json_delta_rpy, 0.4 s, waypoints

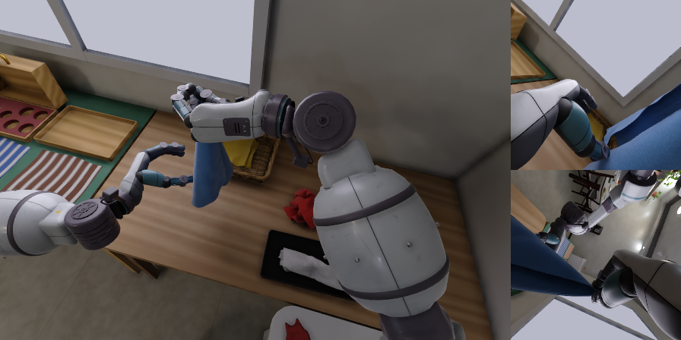R 741 66 464, 53 83 -20, -84 54 0, 0, tips 17 51 153, 30 61 155, 5 63 154. L 732 140 214, 76 -58 -28, -60 -80 0, 84, tips 21 -5 153, 30 -110 154, 6 -110 154. Base. Camera 441 -191 777, 54 22 -81, 46 -89 7

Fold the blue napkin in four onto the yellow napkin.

{"right": {"position": {"x": 0.0, "y": 0.0, "z": 0.1}, "thumb": {"thumb_x": 6.0, "thumb_y": 17.2, "thumb_z": -5.8}, "index": {"index_x": -1.1, "index_y": -10.2, "index_z": -3.9}, "middle": {"middle_x": 0.5, "middle_y": -3.5, "middle_z": -1.6}}, "left": {"position": {"x": 2.9, "y": -3.0, "z": 4.0}, "rotation": {"roll": 0.0, "pitch": 0.0, "yaw": 0.5}, "thumb": {"thumb_x": 0.1, "thumb_y": 0.0, "thumb_z": 0.1}, "index": {"index_x": -0.1, "index_y": -0.1, "index_z": 0.0}, "middle": {"middle_x": 0.1, "middle_y": -0.4, "middle_z": 0.1}}, "base": {"forward": 0.1, "left": 0.0, "turn_left": 0.0}}
